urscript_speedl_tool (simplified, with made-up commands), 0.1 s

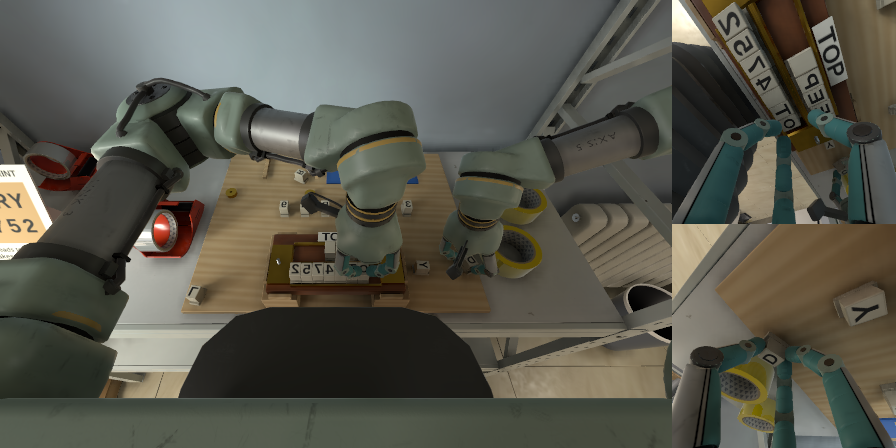R 261 490 270, 24 97 5, -45 7 89, 18, tips 0 -32 146, 8 6 147, -7 5 147. L 45 406 206, 3 100 -1, -5 1 100, 27, tips 0 40 148, 11 -5 147, -11 -7 147. Base. Head 0 54. Camera 1424, 0 81 58, 100 0 0

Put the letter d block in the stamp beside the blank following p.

right: speedl(in_tool([0.016, 0.016, -0.175, 0.04, 0.02, 0.17]), a=5)
right: rq_move(250)
right: set_thumb([0.000, 0.000, 0.000])
right: set_index([0.000, 0.000, 0.000])
right: set_middle([0.000, 0.000, 0.000])
left: speedl(in_tool([0.064, 0.235, 0.022, -0.02, 0.04, -0.66]), a=5)
left: rq_move(206)
left: set_thumb([0.000, 0.000, 0.000])
left: set_index([0.008, -0.012, 0.000])
left: set_middle([0.000, 0.000, 0.000])
set_base([0.000, 0.000, 0.00])
set_head([0.00, 0.00])
